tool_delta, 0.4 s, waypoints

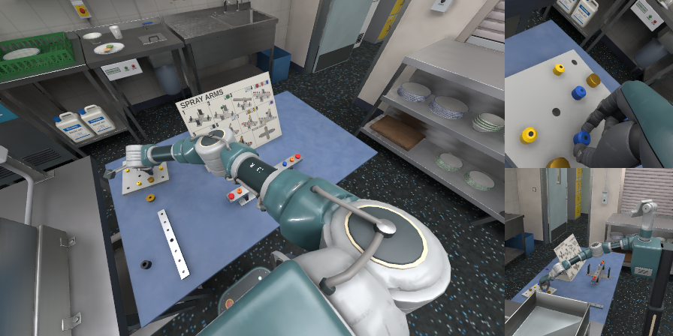R -459 617 425, -4 100 4, -67 -6 74, 6, tips 15 31 124, 16 60 125, 7 44 66, -10 41 58, -21 40 53. Base. Head -35 54. Camera 650, 0 81 58, 100 0 0

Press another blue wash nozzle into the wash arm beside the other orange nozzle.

R500500496500500500494t501512497i502488496m500501498r500501498l500501498 B500500500
